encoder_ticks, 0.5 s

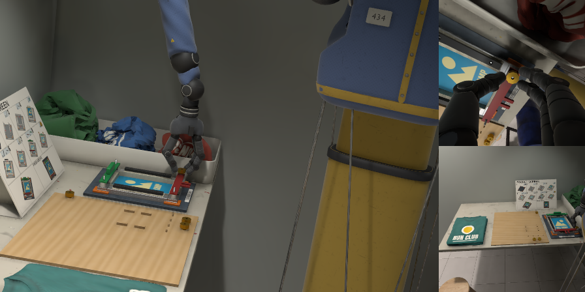R joints 17 102 -110 127 3 -25 -48, 25 -609 75, 0 0 -100, -67 74 1, 24, tips 0 -24 177, 15 23 178, -15 23 179. Torso joints 945. Camera 2032 233 803, -90 -33 -28, -38 91 15
2241,3211,791,3491,2085,1761,1504,24,0,-24,177,15,23,178,-15,23,179,945

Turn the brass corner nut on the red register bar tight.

2216,3206,812,3494,2091,1752,881,24,0,-23,177,15,23,178,-15,23,179,946
